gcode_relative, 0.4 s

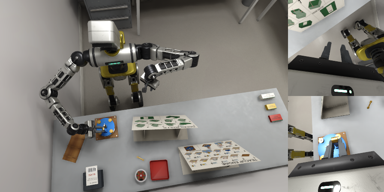R 476 -156 130, 0 71 -71, 100 1 0, 16. L 290 201 328, 0 0 -100, -71 -70 0, 31. Base. Camera 726 85 1329, -36 7 -93, 15 99 2

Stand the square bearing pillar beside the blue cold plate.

T1 G91 G1 X0.0 Y-0.1 Z-9.2 A0.0 B0.0 C0.0 S0.0
